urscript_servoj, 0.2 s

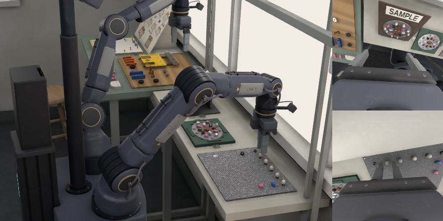R joints -8 37 2 69 -22 77 28, 567 -187 42, 0 0 -100, -22 -98 0, 24. L joints -2 24 -3 42 -20 112 -9, 491 351 259, 0 0 -100, 0 -100 0, 110. Torso joints 378. Base. Camera -297 -1476 857, 34 85 -41, 93 -37 1
servoj([-0.1392, 0.6522, 0.0383, 1.2099, -0.3794, 1.3501, 0.4854]) # right
rq_move(198) # right
servoj([-0.0271, 0.4135, -0.0488, 0.7316, -0.3576, 1.9598, -0.1617]) # left
rq_move(0) # left
set_torso([0.378])
set_base([0.000, 0.000, 0.0000])

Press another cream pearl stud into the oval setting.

servoj([-0.1411, 0.6548, 0.0379, 1.2081, -0.3805, 1.3500, 0.4876]) # right
